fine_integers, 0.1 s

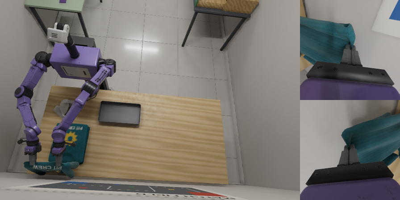R 803 -139 1178, 86 3 -50, -50 -1 -86, 6. L 800 22 1177, 86 2 -50, 50 2 87, 5. Base. Camera 822 492 2479, -38 6 -92, -7 99 10
80334,-13859,117757,-16010,15595,-8915,618,79993,2194,117709,15626,16128,9258,508,0,0,0

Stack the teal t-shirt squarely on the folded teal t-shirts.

80495,-13836,115529,-15998,15585,-8936,446,80101,2132,115483,15618,16112,9275,341,-1,0,0
